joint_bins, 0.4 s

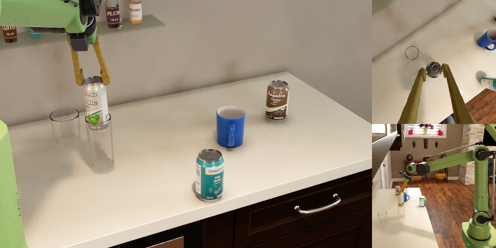R joints 25 6 108 0 64 -1, 684 -299 260, 38 -18 -91, -41 -91 1, 44. Torso joints 238. Camera -424 -46 747, 80 -36 -48, -41 -91 -1

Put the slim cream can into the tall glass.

128 139 160 128 128 128 87 128
